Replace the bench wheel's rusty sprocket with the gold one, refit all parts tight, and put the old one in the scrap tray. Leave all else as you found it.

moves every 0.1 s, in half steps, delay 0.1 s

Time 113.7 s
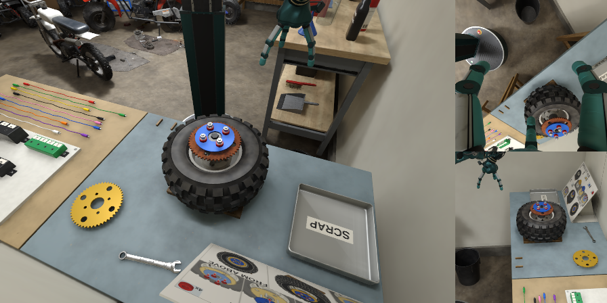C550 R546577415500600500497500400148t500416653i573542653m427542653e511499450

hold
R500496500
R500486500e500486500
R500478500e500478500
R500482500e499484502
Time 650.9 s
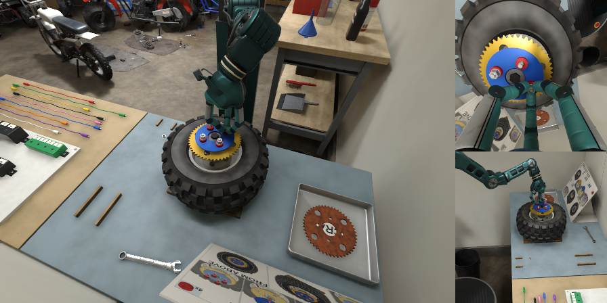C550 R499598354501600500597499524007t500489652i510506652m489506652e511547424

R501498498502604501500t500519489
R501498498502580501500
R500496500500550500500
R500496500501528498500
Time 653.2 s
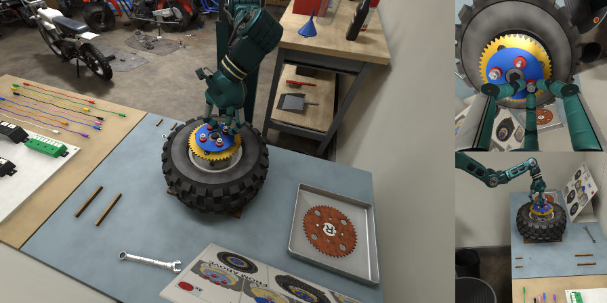C550 R500597354500600501593499537023t500479652i517510652m483510652e511547424

R499502502498392499500
R499500502498398499500t500501500
R497500500499422502500
R499500502500450500500
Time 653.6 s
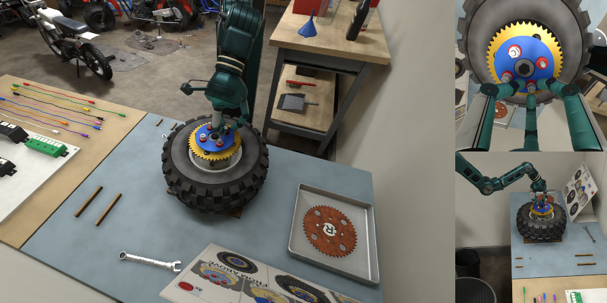C550 R499597354500600500540500592024t500480652i518510652m482510653e507555434

R500500500498472499500
R500500500498486499500
hold
hold
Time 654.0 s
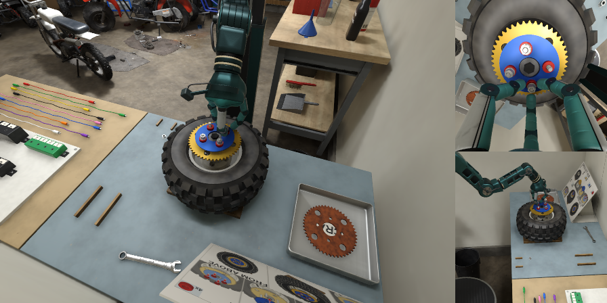C550 R499597354500600500522500598024t500480652i518510652m482510653e505556436

hold
hold
hold
R500502500
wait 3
R502500501500502500500t500504500i496497500m505497500
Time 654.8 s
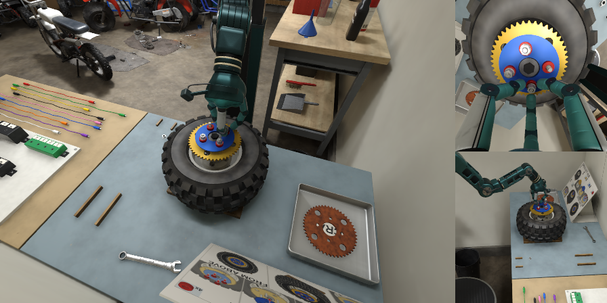C550 R499598354500600500522500598024t500480652i518510652m482510653e505556436

R500500500500504500500
R500500500500504500500t500504500i495497500m505497500
R500500500500504500500t500504500i495497500m505497500
R500500500500504500500t500504500i495497500m505497500
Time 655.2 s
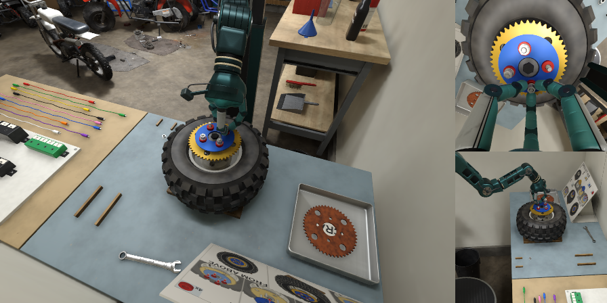C550 R499598354500600500524500597014t500484652i513508653m487507653e505556436

R499500502500506500500t500504500i499500499m501500499
R500500500500512500500t500503499i495497497m506496497
R500502500502526501500t500510494i486492491m515491490
R500500500503560500500t500516490i478487485m523487484
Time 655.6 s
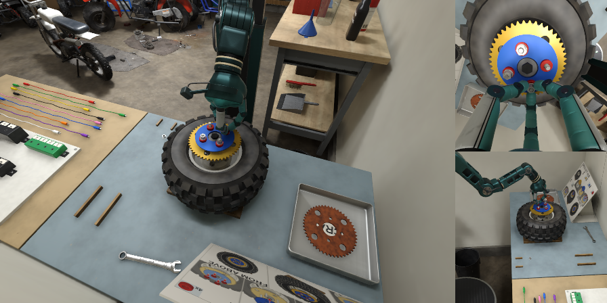C550 R499598354500600500532500595010t500487653i512507652m489507653e505556436

R500500500500592500500t500518489i476486483m525486482
R500498500499606502500t500517490i477487484m524486483
R500498500500608500500
R500498500502608501500i478487485
